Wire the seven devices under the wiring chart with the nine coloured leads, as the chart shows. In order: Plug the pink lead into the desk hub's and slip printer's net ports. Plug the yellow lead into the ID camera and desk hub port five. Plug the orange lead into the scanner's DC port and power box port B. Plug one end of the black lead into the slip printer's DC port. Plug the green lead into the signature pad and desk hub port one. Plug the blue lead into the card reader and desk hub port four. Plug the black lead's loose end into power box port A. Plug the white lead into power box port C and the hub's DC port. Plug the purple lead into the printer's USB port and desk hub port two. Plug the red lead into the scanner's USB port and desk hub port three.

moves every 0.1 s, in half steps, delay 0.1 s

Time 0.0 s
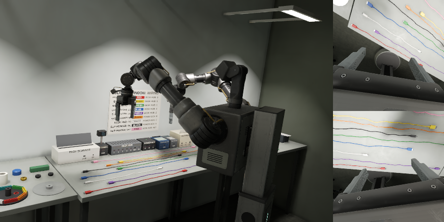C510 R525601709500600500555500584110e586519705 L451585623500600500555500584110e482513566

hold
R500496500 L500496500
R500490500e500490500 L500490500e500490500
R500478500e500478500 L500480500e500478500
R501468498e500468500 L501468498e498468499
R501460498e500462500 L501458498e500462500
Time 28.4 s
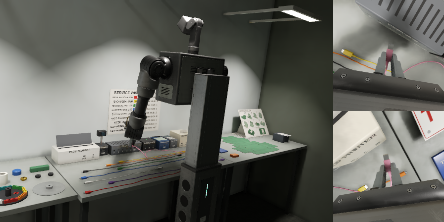C510 R575657799491597522593500536014e578604710 L455653717481597515561500579014e464602631

R494512508506464505500 L546528554506532505500e487486541
R492516509505468504500 L540534552506524505500e484484544
R489522517505480504500 L525538542505514504500
R488526518505492504500e523498514 L513536529
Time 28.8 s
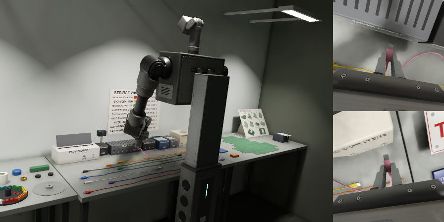C510 R574660801483596522581500558014e575603714 L464658728481596522577500564014e462599640

R493518512e519498508 L501522514503500500500
L500508503
hold
R498498499
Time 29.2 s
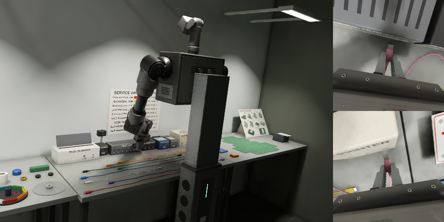C510 R572664803481595524579501561014e579603716 L465663732481595524579500562014e462598643

hold
hold
R502500504 L495500509
R501498506 L491500514
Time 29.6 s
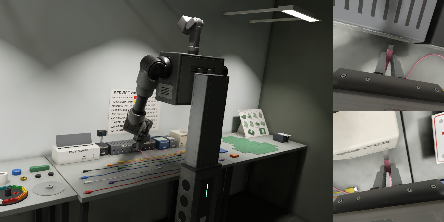C510 R572664803481595524579501561014e578603716 L465663732482595524579499562014e462598643

R497498510 L491498511
R495500512501498498500 L496498505
R495500512 L496500505
R495500509 L495500506499500502500
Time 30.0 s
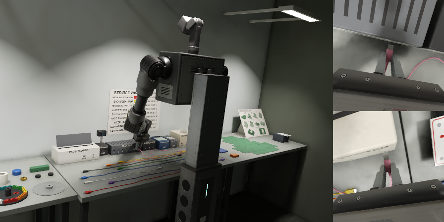C510 R572663805481595524579500562014e579603717 L464663734482595524579499562014e462597645

R491498511 L492500509
R490500512 L491500511
R489500514 L489500514
R486500517 L486500517
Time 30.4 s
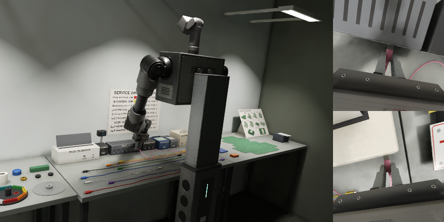C510 R571663807481595524578500562014e580602719 L463663735481595524579500562014e462596647

R482500522 L485500521
R482500522 L485500521
R483502520 L485500521
hold
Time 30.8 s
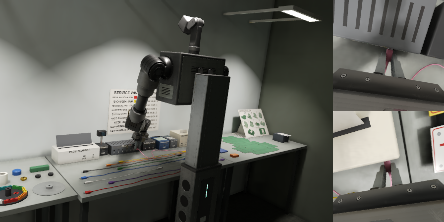C510 R569663809482596523579500562014e580601722 L462663737481596523579501562014e462595650

hold
R489502514 L490500512
hold
R494502508 L495500506
R500502500 L500500500
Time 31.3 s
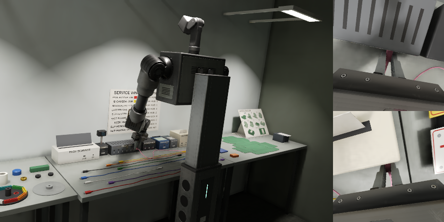C510 R569663809482596523579500562014e580601722 L461663738481596523579501561014e462595651

R501502498 L501500498
R501500498 L501500498
hold
hold
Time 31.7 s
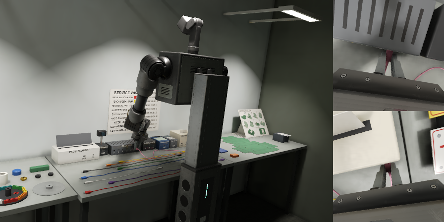C510 R569663809481595524579500562014e580602721 L461663738481595524579500562014e462595649

R499500502500500500510 L500500500500500500510
R499500502500500500508 L499500502500500500508
hold
hold
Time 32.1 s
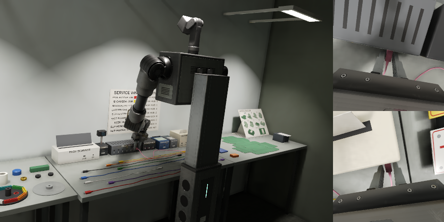C510 R569663809481595524578500562023e580602721 L461663738481595524579500561024e462595649

R500500500
R497500500
hold
L498500499
hold
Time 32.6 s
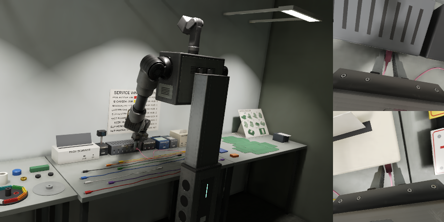C510 R569663809481595524579500562022e580602721 L461663738481595524579500562022e462595649

hold
hold
R502482491 L500482490
R503464481500502500500 L501464480500498500500
R497456469500514500500 L498458465498488499500
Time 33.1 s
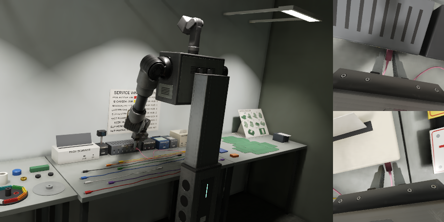C510 R569661809481595524579500562022e579602720 L461661737481595524579500562022e462595648

R492462460498526499507 L493462452498476499507
R488472459496532499500 L488472449498466499500
R486480460496536499500 L485480449497462497500
R485488462496540499500 L484488450497460497500
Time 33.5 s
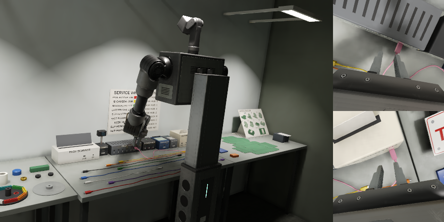C510 R568654801486596526588500547029e575604712 L459654727478596520567500574029e462598641

R485492462497540497500 L486492452497460497500
R485494464498540499500 L483496452497460497500
R484498463497540500500 L483498452497462497500
R482500465497540500500 L483500455500462497500
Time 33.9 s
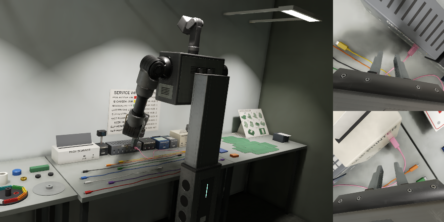C510 R564652793495596526598500520029e581605704 L456653718476596512544500590029e462600635

R481500466497538500500 L482500456500460497500
R482502465497538500500 L482504456498460496500
R482504465496538502500 L482504456498460496500
R484506466494540501500 L483504455498462499500
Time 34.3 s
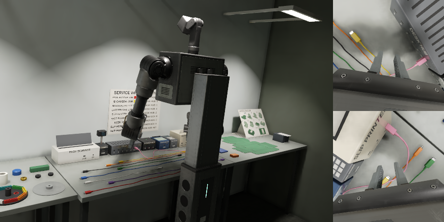C510 R561653786502597525600500493029e591605702 L453653709477597505518500598029e461601629

R483506468494540501500 L483506455498462499500
R483506468497538500500 L483508458500462497500
R483508468497538500500 L482508459500460497500
R484508469496540502500 L482508459500460497500
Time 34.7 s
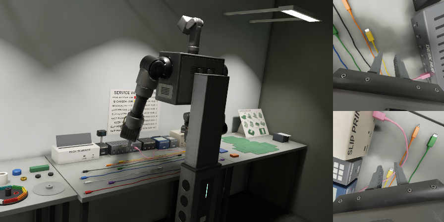C510 R557654779508597521594500466029e597604704 L449654700478598498490500600029e460602624

R484510469496540502500 L484510460500462497500
R483512470497538503500 L484512460501462496500
R485512472497538503500 L482514462501460496500
R486514473497540503500 L484516463501460498500
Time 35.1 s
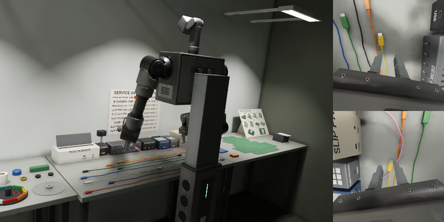C510 R554656773512598516581500441029e599603707 L446656692482598493464500593029e461603619

R485516474496538502500 L486516467501462498500
R488518480496532502500 L489518473501468498500
R492518485499524502500 L491518480501476498500
R495514491 L496514489
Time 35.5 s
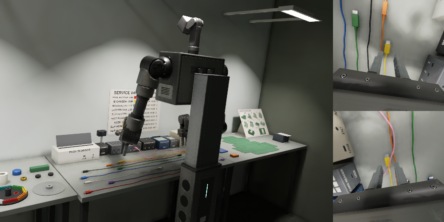C510 R552660769514598511564500423029e598603708 L443660686486598490442500581029e462603616

L498506496500496500500
R500500500500500500500
hold
hold
R499506504504498495497 L501508498496500505497
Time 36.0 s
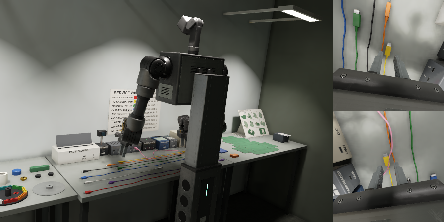C510 R551661768514598511561500421029e597604708 L443661685486598489439500579029e463604615

R499516507508494491500 L501516498492500509500
R501532508506494492500 L500530497492500509500
R499542507504496495500 L500540500
R499538504 L501538498499498502500
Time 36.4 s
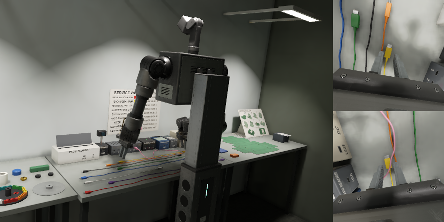C510 R551665769518597515563500423026e598603711 L443665684481597485439500579026e461603617

R499526502 L501526498
L500512500
R500504500
hold
